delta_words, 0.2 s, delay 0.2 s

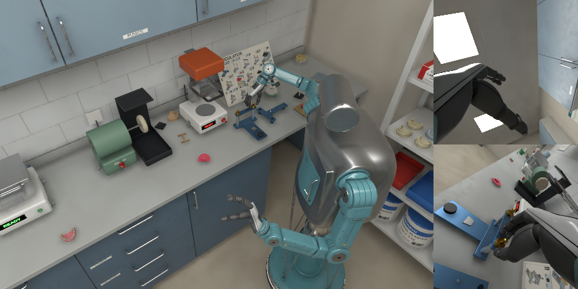R 174 1209 1571, 1 100 1, -90 1 -43, 30, tips 15 24 125, 24 69 126, 7 70 126. L 5 995 698, -97 -22 -2, -22 97 -11, 96, tips 15 12 123, 21 -106 124, 4 -106 125. Base. Camera 2232, -2 70 72, 100 3 0

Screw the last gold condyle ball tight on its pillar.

R left 1 down 2 ccw 30t500500500i500500500m500500500 L right 0
